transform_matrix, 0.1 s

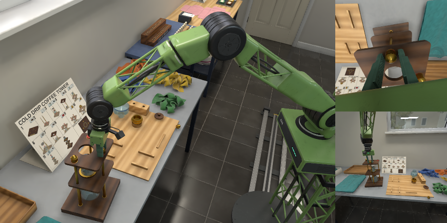R 1005 272 317, 0 0 -100, 7 100 0, 32. Base. Camera 816 1062 1189, -4 -78 -63, -99 -3 10
matrix: -0.997 0.073 -0.002 1.005 0.073 0.997 0.001 0.272 0.002 0.001 -1.000 0.317; gripper: 0.032
base: 0.000 0.000 0.000

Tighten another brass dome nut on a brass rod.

matrix: -0.962 -0.273 -0.002 1.005 -0.273 0.962 0.000 0.272 0.002 0.001 -1.000 0.317
